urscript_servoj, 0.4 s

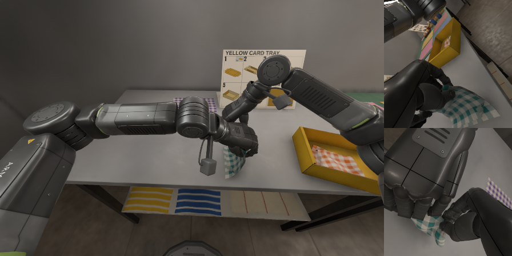R joints 98 39 -70 94 102 -91 -33, 492 -142 936, 0 -27 -96, 0 96 -27, 0, tips 17 40 124, 21 54 127, 6 50 127, -12 47 122, -27 48 110. L joints 101 19 -84 111 77 -45 7, 406 -141 932, 21 -24 -95, -1 97 -25, 0, tips 18 -48 123, 21 -63 125, 2 -52 128, -13 -51 122, -28 -53 109. Torso joints 183. Base. Head 2 34. Camera 164 2 1269, 72 3 -69, 4 -100 -1
servoj([1.7139, 0.6769, -1.2278, 1.6436, 1.7836, -1.5846, -0.5704]) # right
rq_move(255) # right
set_thumb([0.017, 0.040, 0.124]) # right
set_index([0.021, 0.054, 0.127]) # right
set_middle([0.006, 0.050, 0.127]) # right
set_ring([-0.012, 0.047, 0.122]) # right
set_little([-0.027, 0.048, 0.110]) # right
servoj([1.7615, 0.3310, -1.4657, 1.9458, 1.3424, -0.7893, 0.1189]) # left
rq_move(255) # left
set_thumb([0.018, -0.048, 0.123]) # left
set_index([0.021, -0.063, 0.125]) # left
set_middle([0.002, -0.052, 0.128]) # left
set_ring([-0.013, -0.051, 0.122]) # left
set_little([-0.028, -0.053, 0.109]) # left
set_torso([0.183])
set_base([0.000, 0.000, 0.0000])
set_head([0.0364, 0.5944])

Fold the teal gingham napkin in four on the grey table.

servoj([1.7126, 0.6806, -1.2298, 1.6530, 1.7809, -1.5872, -0.5652]) # right
set_thumb([0.020, 0.076, 0.105]) # right
set_index([0.019, 0.029, 0.115]) # right
set_middle([0.005, 0.037, 0.119]) # right
servoj([1.7554, 0.3318, -1.4652, 1.9543, 1.3276, -0.7841, 0.1332]) # left
set_thumb([0.021, -0.080, 0.104]) # left
set_index([0.020, -0.046, 0.119]) # left
set_middle([0.005, -0.036, 0.119]) # left
set_head([0.0335, 0.5944])
